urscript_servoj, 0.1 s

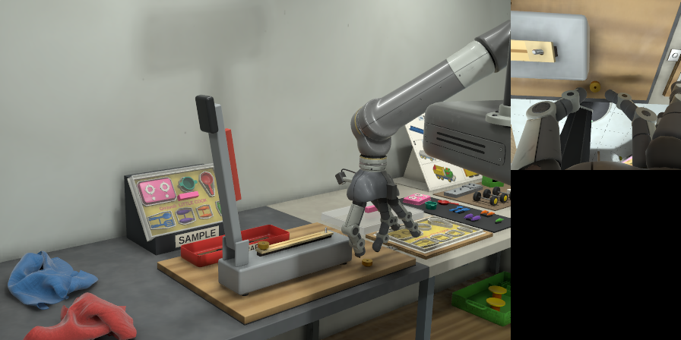R joints 42 83 57 118 99 -68 -16, 485 78 69, 0 0 -100, 35 -94 0, 32, tips 0 -29 175, 30 124 157, 0 27 178, -30 124 157. Torso joints 950. Camera -691 689 543, 93 -27 -23, -28 -96 1
servoj([0.7317, 1.4537, 0.9993, 2.0518, 1.7242, -1.1885, -0.2715])
rq_move(202)
set_thumb([0.000, -0.029, 0.175])
set_index([0.030, 0.124, 0.157])
set_middle([0.000, 0.027, 0.178])
set_ring([-0.030, 0.124, 0.157])
set_torso([0.950])

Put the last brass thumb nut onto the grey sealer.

servoj([0.7207, 1.4913, 0.9738, 2.0255, 1.6822, -1.1767, -0.2677])
set_torso([0.952])
